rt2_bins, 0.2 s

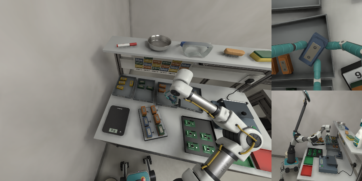R 621 -361 97, 10 -15 -98, -49 85 -18, 38, tips 0 -28 200, 21 14 199, -20 13 198. Base. Camera 314 -21 736, 56 -9 -82, -16 -99 0

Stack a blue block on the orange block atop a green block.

0 114 172 134 131 128 95 221 128 128 128 128 128 128 128 128 128 128 128 128
